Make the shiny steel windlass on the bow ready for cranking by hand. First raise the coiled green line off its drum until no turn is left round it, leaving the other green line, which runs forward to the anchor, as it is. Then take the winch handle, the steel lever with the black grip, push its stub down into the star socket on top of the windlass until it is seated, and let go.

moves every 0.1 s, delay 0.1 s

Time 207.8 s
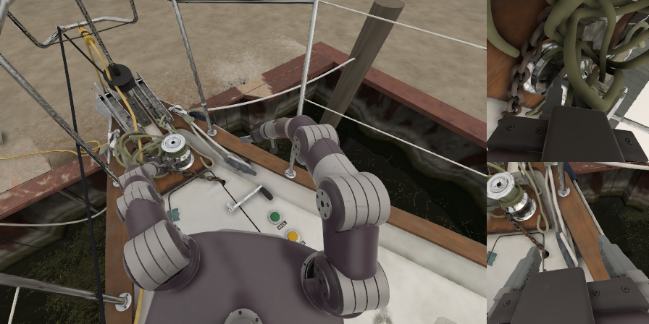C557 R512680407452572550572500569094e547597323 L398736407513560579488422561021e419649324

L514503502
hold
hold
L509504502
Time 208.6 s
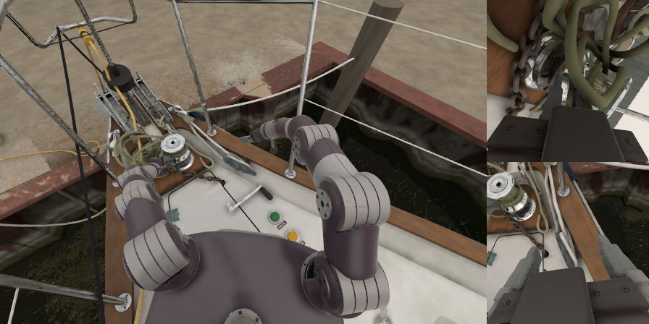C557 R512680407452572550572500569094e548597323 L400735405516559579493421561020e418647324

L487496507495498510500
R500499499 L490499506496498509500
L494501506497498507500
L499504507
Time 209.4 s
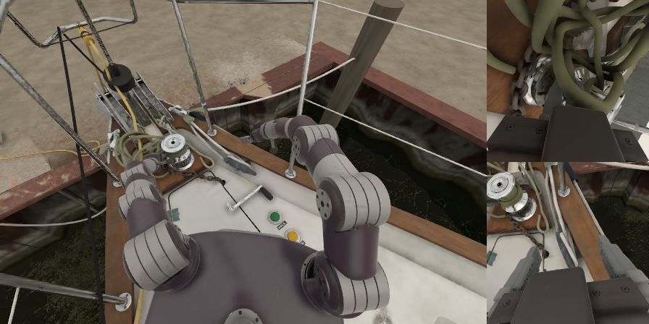C557 R512680406452572550572500569094e547597323 L393736409504567575502425567020e420648326

R500500499
L507503502
R501499500
R500499500 L505502501
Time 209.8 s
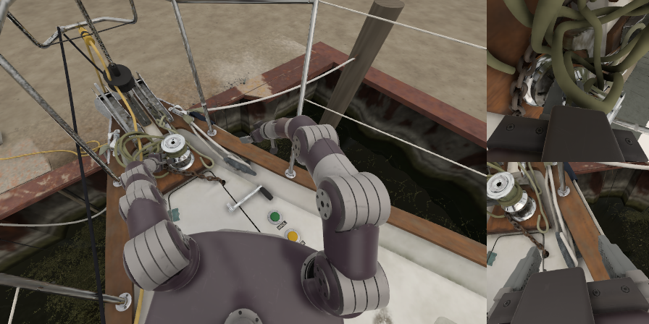C557 R512680407452572550572500569094e547597323 L393736409504566575502425566020e420648326

L503499498
L500495494500500501510
L496491491502499501500
R501499499 L492488490504499500500
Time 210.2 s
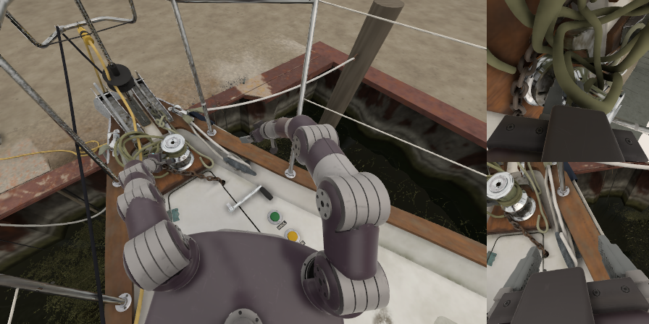C557 R512680406452572550572500569094e548596323 L393735408503567575503425567022e419646326

R501499499 L490489490505499500500
R500499499 L493492491504499500500
L496495495
hold
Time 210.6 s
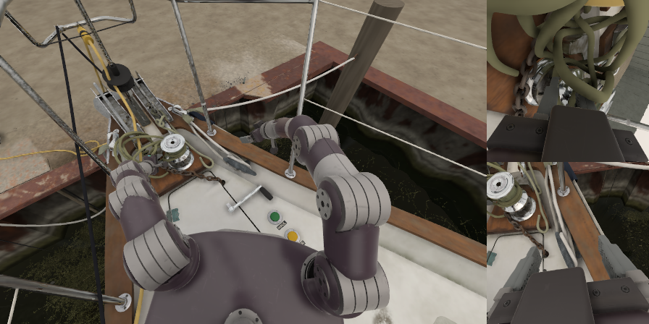C557 R512680406452572550572500569094e548596323 L390732404502562578501422562030e416642324

L502499500
L502498500
hold
hold
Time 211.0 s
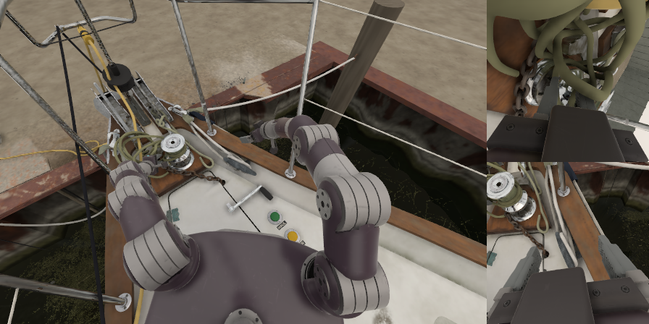C557 R512680406452572550572500569094e548596322 L390732404502562579501421562030e416642324

hold
L501498499
L503499498500500499495
L507501496500499496500
L512503495499498492500
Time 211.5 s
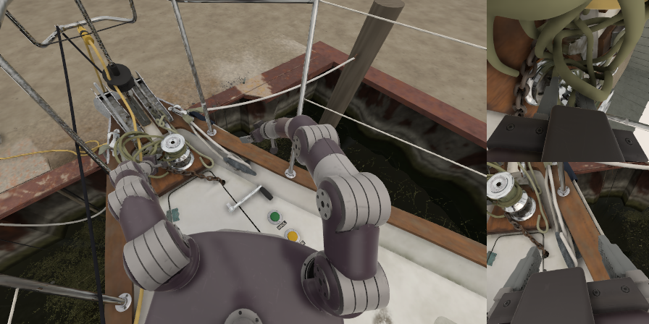C557 R512680406452572550572500569094e548596322 L390732404502562579501421562029e416642324

L518505494498498489500
L519506495498498489500
L513507498499498492500
L507506504
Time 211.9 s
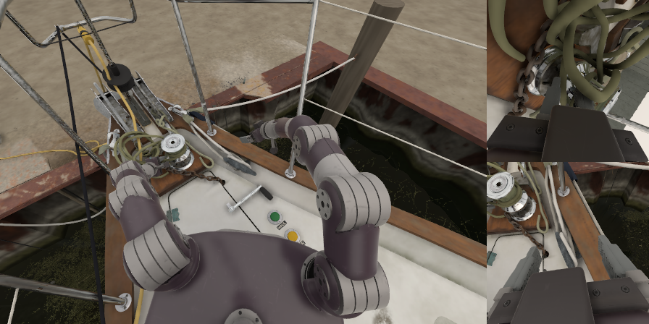C557 R512680406452572550572500569094e548596323 L396734402508563577489424564025e417642325

L504506507500500499500
L503506508
L502504506
L501502504
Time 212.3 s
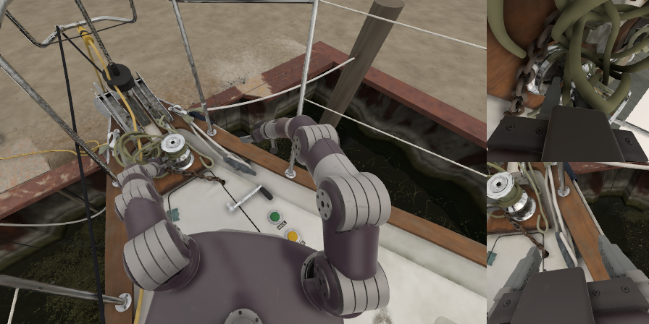C557 R512680406452572550572500569094e548596323 L398738405510563577485424564025e419648324

hold
hold
L501497499
hold
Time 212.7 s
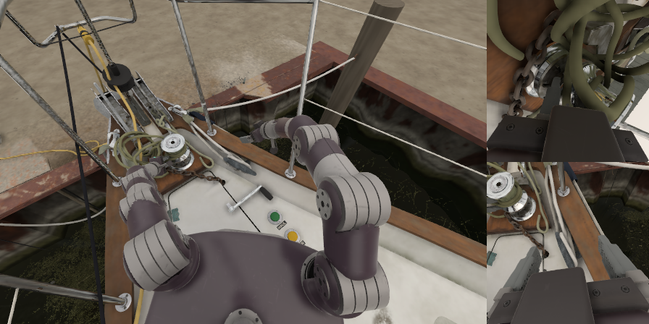C557 R512680406452572550572500569094e548596322 L398739406510563577485424564025e420651323

hold
L501497499500500500475
hold
hold
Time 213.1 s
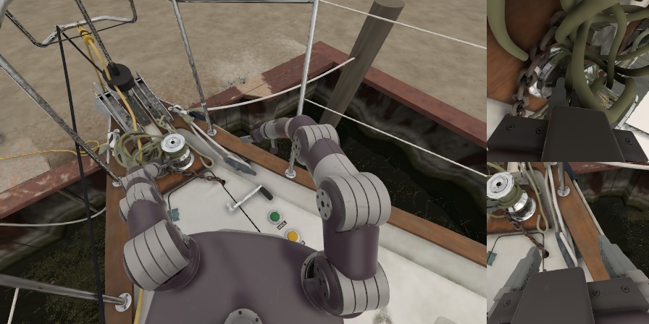C557 R512681406452572550572500569094e548596322 L398740405510564576485425564012e420651323

hold
hold
hold
L503492499
L506489496
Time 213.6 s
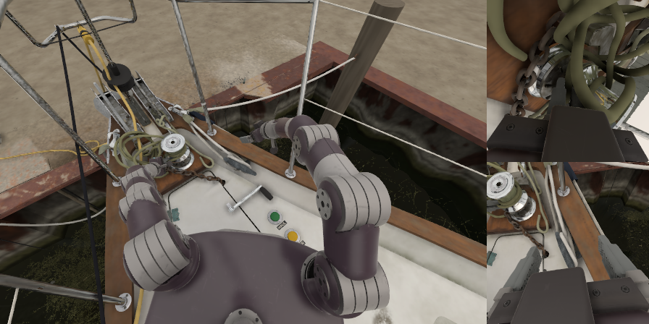C557 R512680406452572550572500569094e548596322 L398740405510564576486425565012e420651323

L510489492505498501500
L513491489507495502500
L514492490511492504500
L515493491513490505500
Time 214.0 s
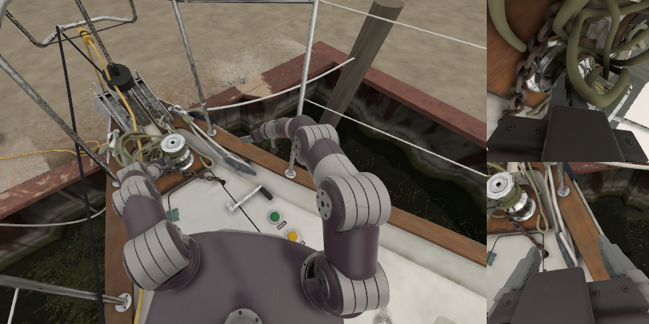C557 R512680406452572550572500569094e548596322 L401736403506559580484421559012e420643325

L516494493514489506500
L517493495514489506500
L522491499513488507500
L526489502511488508500
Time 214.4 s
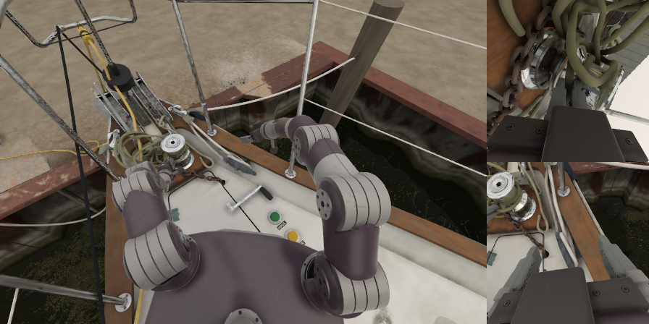C557 R512680406452572550572500569094e548596323 L407734401489543590484410541012e427644326

Re499502501 L529487505510487509500e542511505
L529485506510487508500
L525479507510488507500
L521473509510489507500
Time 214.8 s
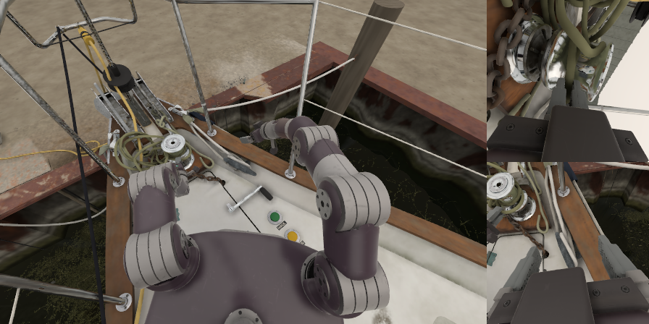C557 R512681406452572550572500569094e548597322 L417730402468528590489404525012e443648328

L516465511511490506500
L512461513511491505500
L507460517510493504500
L504461521508496503500
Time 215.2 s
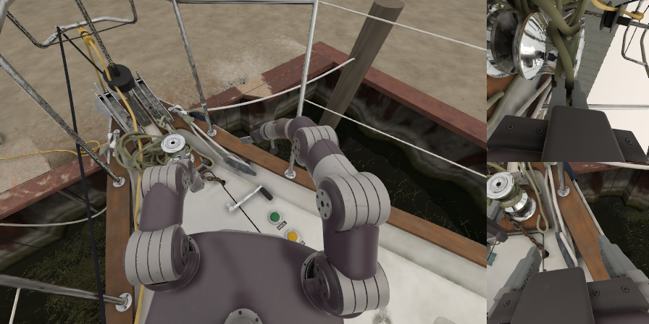C557 R512681406452572550572500569094e548597322 L423718406451513587495401511012e455646332

L500461525506499503500
L496463529
L489470532502503500500
R500499499 L483478532500504499500
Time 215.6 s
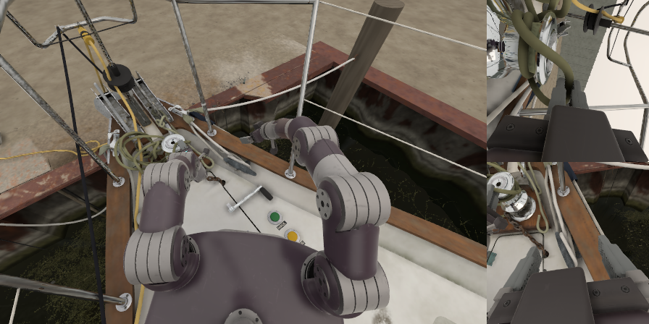C557 R512681406452572550572500569094e548597322 L422705414446506584498400505012e457639335

L476486528498505498500
L469491523497505498500
L463494516497505498500
L459495509498505497500
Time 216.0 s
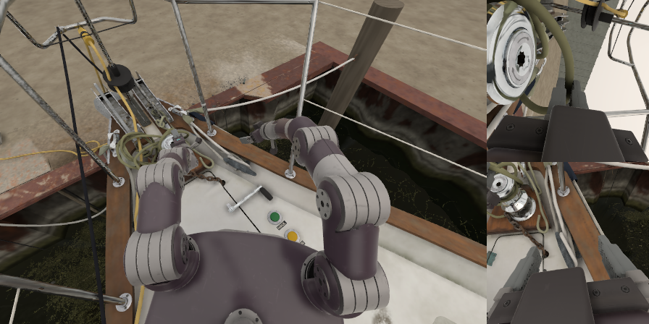C557 R512681406452572550572500569094e548598322 L412700426451509587496400508012e449637336

R501499499 L455496501499504495500
L453497495499503492500
L454501491498501490500
L456504490498499488500
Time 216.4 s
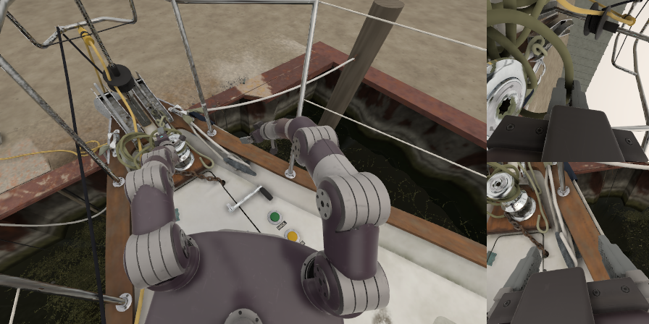C557 R512681406452572550572500569094e548598322 L394699427456514589490401511012e436637334

L460510490498497485500
R500499499 L464513490498496483500
L467515490498495482500
L468515490498494483500
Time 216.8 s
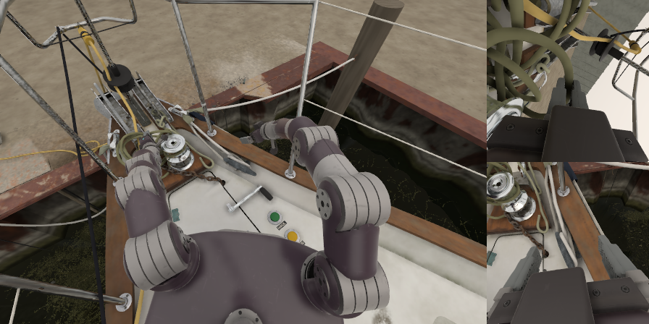C557 R512681406452572550572500569094e548597322 L377704423458526587469406513012e426639330

L473513491498495485500
L480509492499496489500
L489504494
L497500497500499498500
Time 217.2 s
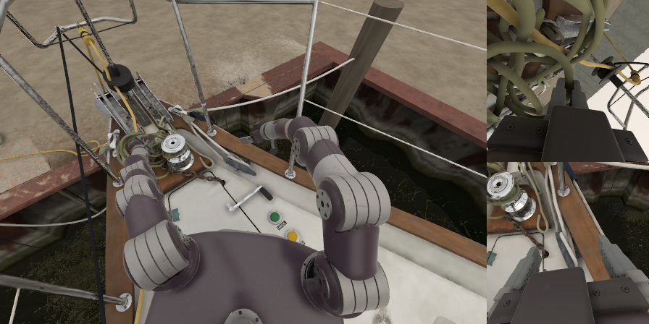C557 R512681406452572550572500569094e548597322 L366710420459537583448415512012e421645326

hold
hold
hold
hold
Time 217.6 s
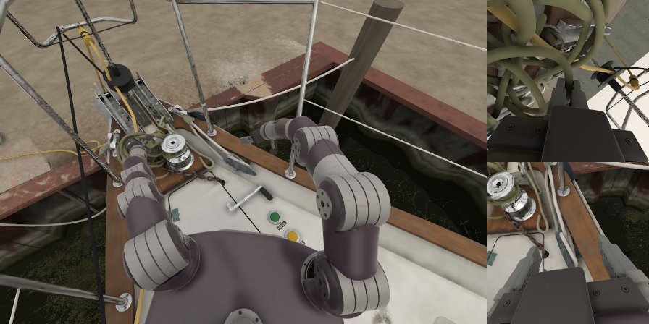C557 R512681406452572550572500569094e548597322 L365710420459538583447416512012e421647326

hold
hold
L501498498500500501533
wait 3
L503495496
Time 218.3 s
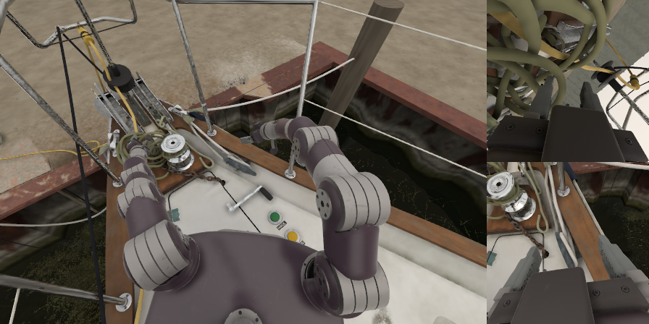C557 R512681406452572550572500569094e548597322 L364711420459538583447416512045e421647326

L506492489
L510488480
L514483472500501501500
L517478467499503503500
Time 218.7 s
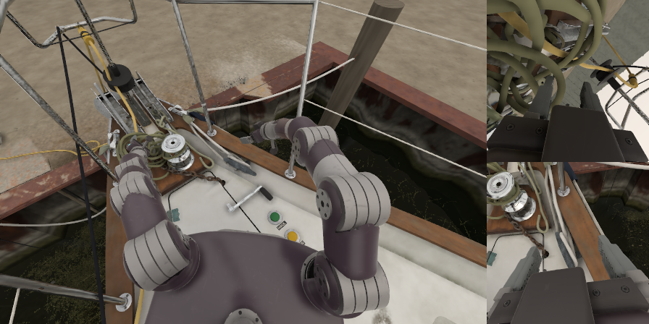C557 R512681406452572550572500569094e548597322 L367709416458537583447416511045e420637327

L520474466498506505500
L523476467498508507500
L528487468498508508500
L533499469498509508500
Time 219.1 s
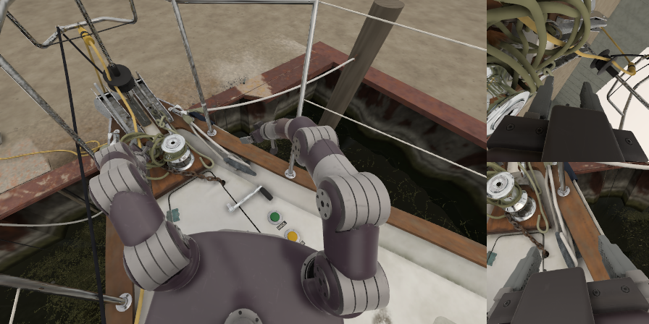C557 R512681406452572550572500569094e548597322 L375699402462536585454413517045e418617325

L536507469498509508500
L538511470499509508500
L538514474499509508500
L538519480498509508493
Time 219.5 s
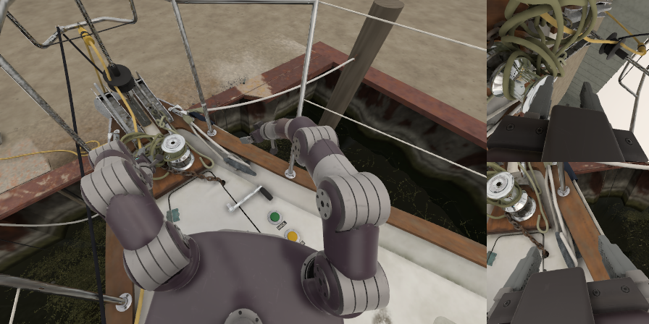C557 R512681406452572550572500569094e548598322 L389701389468535588466409524045e420614322

L536523488498509508500
L534529495498509508500
L532534503498509508500
L528534508498508508500
